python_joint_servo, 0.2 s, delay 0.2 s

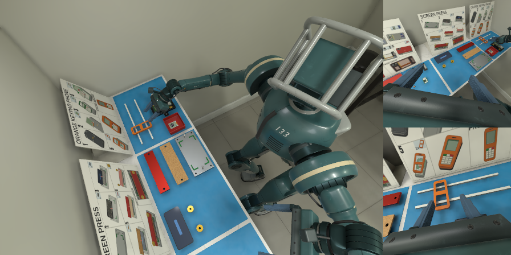R joints 20 44 -10 98 -133 54 0, 595 -349 60, 79 19 -58, 23 -97 0, 60. L joints -23 69 86 141 -67 93 11, 280 321 332, 71 -34 -62, -49 -87 -8, 110. Torso joints 329. Base. Camera 430 344 988, -4 -51 -86, -97 22 -9
right.servo_j([0.351, 0.766, -0.173, 1.717, -2.315, 0.948, 0.008])
right.gripper.move(0.060)
left.servo_j([-0.398, 1.207, 1.503, 2.459, -1.161, 1.616, 0.189])
left.gripper.move(0.110)
torso.move(0.329)
base.move(0.000, 0.000, 0.000)

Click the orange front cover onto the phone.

right.servo_j([0.501, 0.637, -0.280, 1.567, -2.415, 0.929, 0.004])
left.servo_j([-0.398, 1.206, 1.502, 2.459, -1.161, 1.615, 0.188])
